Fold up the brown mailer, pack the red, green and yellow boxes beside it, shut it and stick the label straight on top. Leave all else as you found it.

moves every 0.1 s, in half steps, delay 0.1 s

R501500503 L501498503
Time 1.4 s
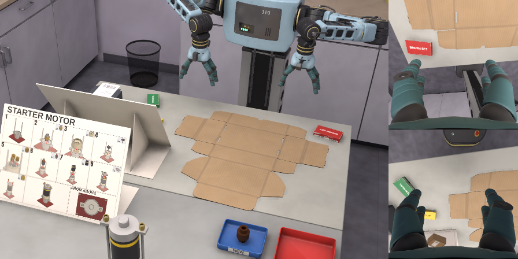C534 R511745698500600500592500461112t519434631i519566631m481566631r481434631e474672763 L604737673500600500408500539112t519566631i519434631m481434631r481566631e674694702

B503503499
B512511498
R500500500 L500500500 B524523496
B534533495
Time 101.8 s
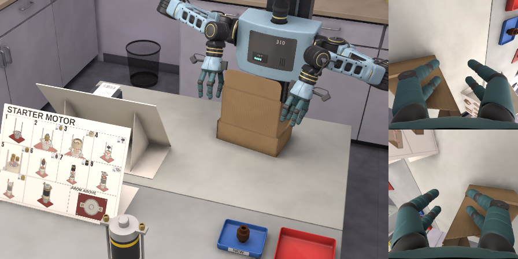C534 R523737651501593463544533584050t519467631i519533631m481533631r481467631e482690737 L585738615467593481450466420050t519534631i519467631m481467631r481533631e669715653

R530510465499456431500 L450508511559544533500
R527508470494466435500 L456506512553534536500
R518504479494480454500m500499501 L469504511537520528500
Lm500502499
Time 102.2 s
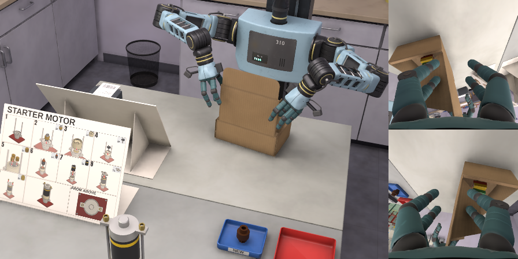C534 R528739646539586467534519592050t519467631i519533631m481534631r481467631e478701735 L578739617451586517438480424050t519534631i519467631m481466631r481533631e662719651

L494500506
R504498500498500496500
hold
R501500503 Lm500502500
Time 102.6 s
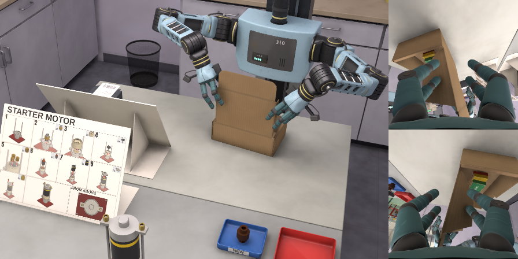C534 R529739645544583467534519592050t519467631i519533631m481534632r481467631e478703735 L577739618449584520438480424050t519534631i519467631m481467631r481533631e662720650

Rm500498499
R498504503502498494500t500511500i500489500m500499499r500511500
R494510506502490482500t500512500i500488500r500512500
R496512507505486474500t500512500i500488500r500512500
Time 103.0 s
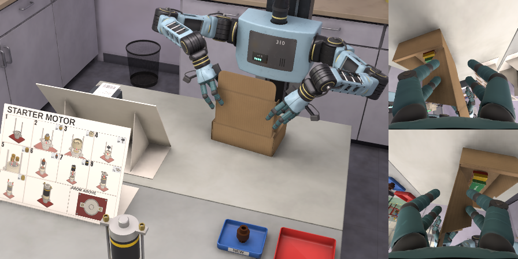C534 R529739645545583467534518592041t519472631i519529631m481533631r481471631e477703735 L577739618449584520438480424050t519534631i519467631m481467631r481533631e662720650

R501512506507490471500t500512500i500488500r500512500
R509508501507500471500t500507500i500493500m500499500r500507500
R515506498505506474500t500502499i500496498m500492499r500505498 Lm500501501
R518506497502508478500t500500498i500496497m500489499r500506497
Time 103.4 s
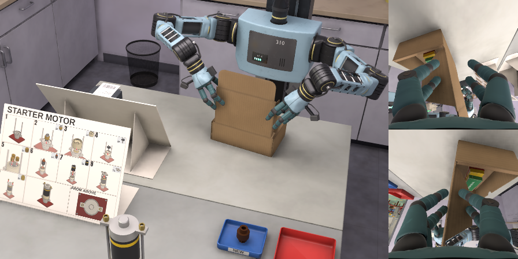C534 R530741645560575472532509594016t519484631i519516631m481532631r481482631e476709734 L577739617449584520438480424050t519534631i519467631m481467631r481533631e662720650

R517506496500510478500t500506498i500490497m500483498r500512496
R514506497500510478500t500508498i500489497m500484497r500512496e495512504
R512504496500510478500i500490497m500486497r500512496e495514504
R509504497501508479500t500504498i500492497m500489497r500511496
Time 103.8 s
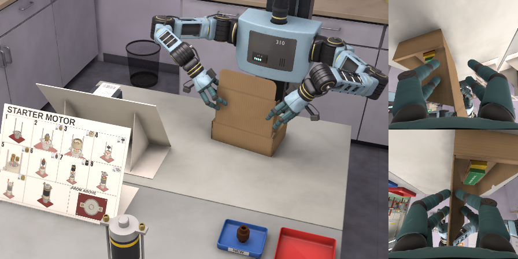C534 R532742645566569469537505593005t519489629i519510629m481520630r481487629e475711735 L577739618449584520438481424050t519534631i519467631m481466632r481533631e662720650

R509506497501508479500t500504498i500491496r500511496 Lm500503499
R508504495501506484500t500504498i500491496r500511495 Lm500504499
Rt500504499i500490496
R505502496t500505499i500490496m500494498r500510496 Lm500505499
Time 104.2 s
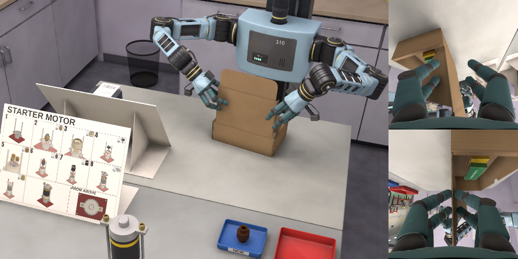C534 R533742644571562467542500591000t519492628i519508627m481513628r481492628e474713736 L577739618449584520438480424050t519534631i519467631m481465631r481533631e662720650

R502502497t500505498i500489495m500493497r500510495 Lm500505499
R502502497t500506498i500488495m500492497r500511495 Lm500505499
Rt500506497i500487494m500492496r500512494
Rt500506497i500486493m500491496r500513493 Lm500504500
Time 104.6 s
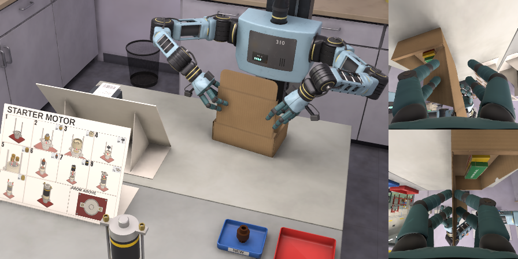C534 R533742643572561467542500591000t519492628i519508627m481512627r481492628e474714736 L577739618449584520438480424050t519534631i519467631m481467631r481533631e662720650

Lm500504500
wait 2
Ri500486494 L498498522502492501500t500489500i500511500m500512500r500489500
L494500539504488505500t500488500i500512500r500488500e528502508
L491506540512486508500t500488500i500512500m500512500r500488500
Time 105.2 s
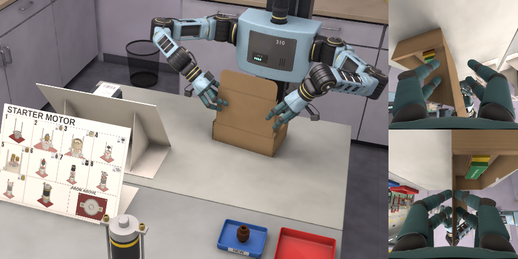C534 R533742643572561467542500591000t519492627i519508627m481511627r481492628e474714736 L577739618449584520438481424047t519532631i519469631m481468631r481532631e662720650

L489512528520490510500t500487500i500513500m500498500r500487500
L486514517527492510500t500497499i500502499m500502499r500498499
L484512514530492509500t500497498i500506498m500508498r500494498
L484508514527490510500i500503497
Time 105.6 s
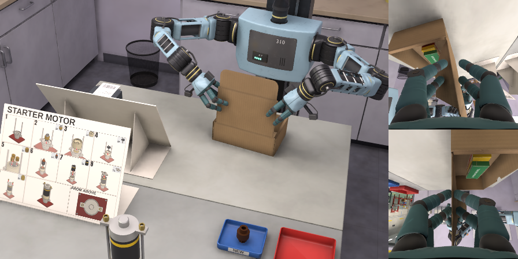C534 R533742643572561467542500591000t519492628i519507627m481511627r481492628e474713736 L576740623444580523444484419018t519516631i519483631m481473631r481518631e666722652

L484506514521490511500t500495499i500508498m500513498r500492498
L486506510519490512500
L487506509517490514500t500496499i500506499m500509498r500493498
L487506506517490514500t500496499i500506499m500509498r500493498
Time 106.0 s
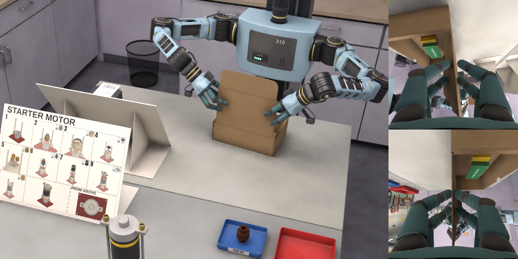C534 R533742643572561467542500591000t519492628i519507627m481511627r481492628e474713736 L573741625438573530448492415009t519514630i519488629m481483630r481514630e666725652

L487506506517490514500t500495499i500506498m500509497r500492497
L488506504516492512500t500495499i500507498m500509497r500491497
L490506505515494510500i500507497m500508497r500491497
L491504503510496506500t500497498i500508496m500507497r500490496
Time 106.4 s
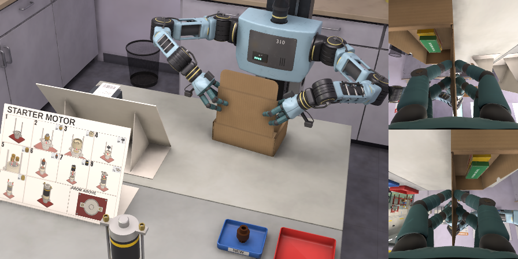C534 R533742643572562467542500591000t519492628i519507627m481511627r481492628e474713736 L571742625431564534454497411001t519509629i519492628m481490628r481510629e667728652

L492502502t500496498i500509496m500508497r500490496
L490502501t500495498i500509496m500510496r500489495
Lt500494498i500510496m500511495r500488495
L492502502t500493497i500511495m500513494r500487494
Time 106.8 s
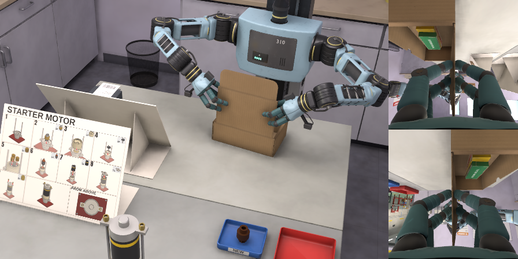C534 R532742643571562467542500591000t519492628i519507627m481511627r481492628e474713736 L571742625429562535455500410000t519509628i519493627m481490628r481509628e667729652

L493502503500500500500i500512495m500514494r500486494
Lt500492497i500513494m500515493r500485493
Lt500492496m500516492
Ri500488494m500491495
hold
Rt500509496i500484492m500487493r500516491 Lt500494498i500510496m500512495r500489495
Rt500512494i500480489m500483491r500521488 L497502505500498500500t500498499i500503498m500504498r500496498
Ri500479488m500482490r500522487 L498502503t500501500i500499500m500499500r500501500
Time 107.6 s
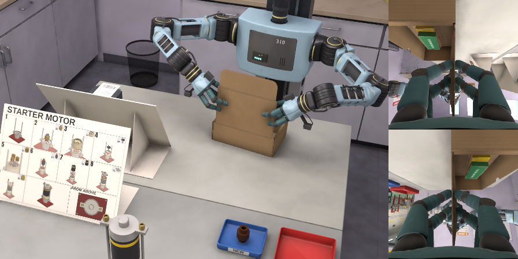C534 R532742643571562467542500591000t519492627i519507627m481511627r481492628e474713736 L571742624429562535456500410000t519509628i519493628m481490628r481509628e666729652

Rt500512494 L505500503498498496500t500503500i500497500m500497500r500503500
L514498500495498492500t500505500i500495500m500495500r500505500
R504502500 L529496495493500486500t500520502i500479503m500480502r500521502
L544492488490500482500t500525502i500475503m500473501r500526502
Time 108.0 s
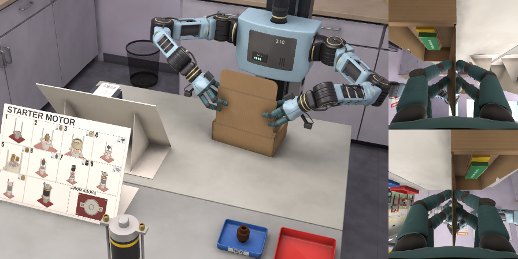C534 R532742643572561467542500591000t519492627i519507627m481511627r481492628e474713736 L571742625430563533457500410008t519513628i519489628m481484629r481513629e667728652

L559492478485500479500t500519502m500472501r500520502e516474505
L569490470481498478500i500488501m500478499e520470506
L580490461474498474500m500492500e521466509
L580486454468498472500m500505500
